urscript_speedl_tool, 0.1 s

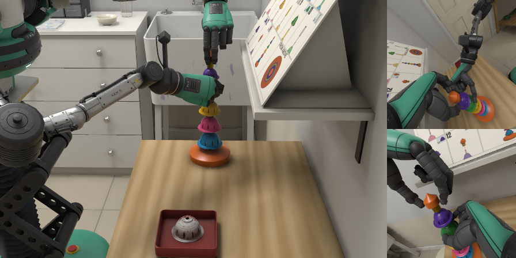R 38 441 1103, 25 55 80, 95 -1 -30, 23, tips 16 20 124, 16 71 125, 7 45 62, -10 43 56, -22 42 51. L 41 347 1109, 1 100 0, 1 0 100, 37, tips 15 -21 124, 24 -73 126, 6 -72 125, -10 -40 66, -22 -38 59. Base. Camera 653, -1 45 89, 100 1 0

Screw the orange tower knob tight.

speedl(in_tool([0.000, 0.000, 0.000, 0.00, 0.00, 0.00]), a=5) # right
rq_move(234) # right
set_thumb([0.000, 0.000, 0.000]) # right
set_index([0.000, 0.000, 0.000]) # right
set_middle([0.000, 0.000, 0.000]) # right
set_ring([0.000, 0.000, 0.000]) # right
set_little([0.000, 0.000, 0.000]) # right
speedl(in_tool([-0.004, -0.005, -0.005, -0.01, 0.00, -1.90]), a=5) # left
rq_move(157) # left
set_thumb([0.000, 0.000, 0.000]) # left
set_index([0.000, 0.000, 0.000]) # left
set_middle([0.000, 0.000, 0.000]) # left
set_ring([0.000, 0.000, 0.000]) # left
set_little([0.000, 0.000, 0.000]) # left
set_base([0.000, 0.000, 0.00])
